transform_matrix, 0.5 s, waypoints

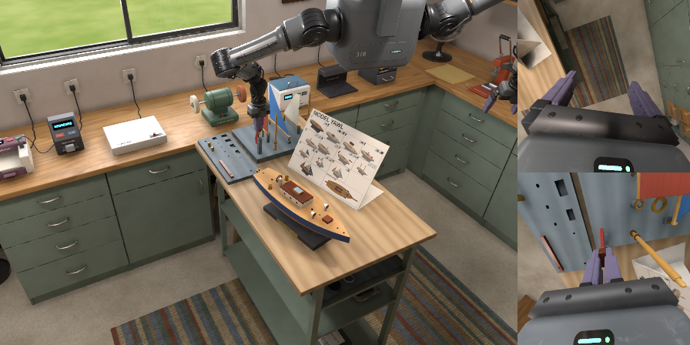R -233 -383 170, 1 0 -100, -28 96 0, 11. L 267 428 459, -34 5 -94, 21 98 -3, 94. Base. Camera 1478 -717 1237, -78 15 -61, 19 98 0
right matrix: -0.960 -0.281 0.008 -0.233 -0.281 0.960 -0.003 -0.383 -0.007 -0.005 -1.000 0.170; gripper: 0.011
left matrix: -0.915 0.210 -0.344 0.267 0.207 0.977 0.046 0.428 0.345 -0.029 -0.938 0.459; gripper: 0.094
base: 0.000 0.000 0.000

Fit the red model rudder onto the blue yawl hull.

right matrix: -0.924 -0.383 0.005 -0.173 -0.383 0.924 -0.005 -0.416 -0.003 -0.006 -1.000 0.213; gripper: 0.000
left matrix: -0.916 0.210 -0.342 0.266 0.207 0.977 0.045 0.428 0.344 -0.029 -0.939 0.459
